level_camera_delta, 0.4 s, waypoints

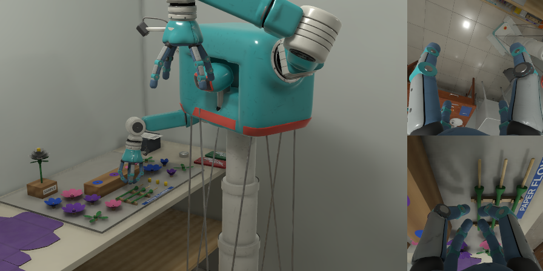R -285 728 1828, -12 98 -17, 25 -13 -96, 22, tips 0 -20 122, 15 0 122, 0 15 122, -15 0 122. L -44 197 1083, 0 100 0, -57 0 82, 126, tips 0 73 123, 73 0 123, 0 -73 123, -73 0 123. Base. Camera 1590, 0 29 96, 100 0 0

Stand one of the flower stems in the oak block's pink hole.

R495525475500498500499t500500499i499500500m500500500r501500500 L500500500500500500500 B500500500
